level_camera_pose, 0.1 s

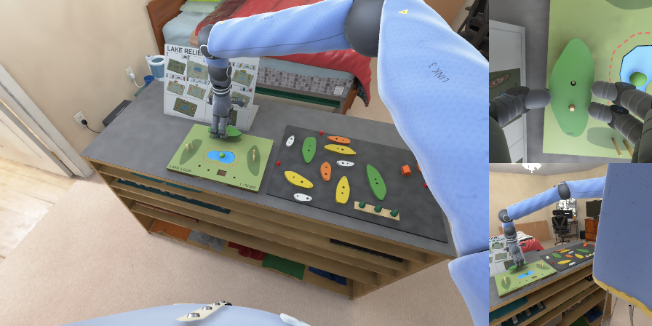R -81 655 697, 0 100 -2, -23 -2 -97, 47, tips 0 -36 159, 15 34 161, -15 34 161. Base. Camera 718, 0 78 62, 100 0 0
R480664424500600498477498403047t500500500i500500500m500500500 B500500500

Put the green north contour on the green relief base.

R480667424500600498477498403032t500506498i500496499m500496499
